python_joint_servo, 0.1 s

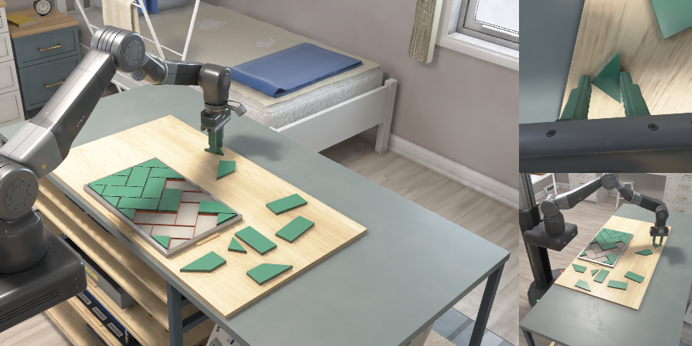R joints -16 71 39 0 70 83, 763 134 31, 0 0 -100, -92 -39 0, 32. Torso joints 457. Base. Camera -312 -1179 970, 59 62 -52, 73 -68 3
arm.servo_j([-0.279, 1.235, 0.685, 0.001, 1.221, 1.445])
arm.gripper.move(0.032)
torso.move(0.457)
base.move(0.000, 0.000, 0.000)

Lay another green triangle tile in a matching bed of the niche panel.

arm.servo_j([-0.280, 1.210, 0.688, 0.001, 1.243, 1.445])
arm.gripper.move(0.027)
